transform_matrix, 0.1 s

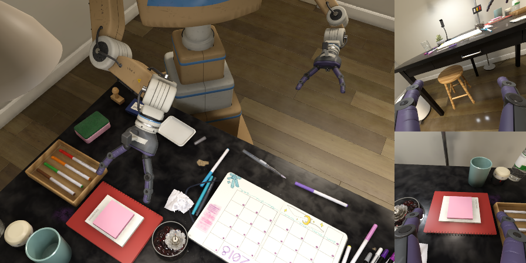R 623 -339 120, 55 -54 -64, -71 -71 -1, 126, tips 0 -74 146, 0 74 146. L 351 353 15, 80 -56 -21, -60 -73 -32, 126, tips 0 75 146, 0 -74 147. Camera 1061 -252 874, -58 14 -80, 23 97 0
right matrix: 0.450 -0.706 0.547 0.623 -0.455 -0.708 -0.540 -0.339 0.768 -0.007 -0.640 0.120; gripper: 0.126; thumb: 0.000 -0.074 0.146; index: 0.000 0.074 0.146
left matrix: -0.030 -0.600 0.799 0.351 -0.381 -0.732 -0.564 0.353 0.924 -0.322 -0.206 0.015; gripper: 0.126; thumb: 0.000 0.075 0.146; index: 0.000 -0.074 0.147

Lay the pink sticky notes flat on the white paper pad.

right matrix: 0.450 -0.711 0.540 0.621 -0.457 -0.703 -0.545 -0.338 0.767 -0.002 -0.642 0.122
left matrix: -0.030 -0.599 0.800 0.350 -0.382 -0.733 -0.563 0.353 0.923 -0.323 -0.207 0.015
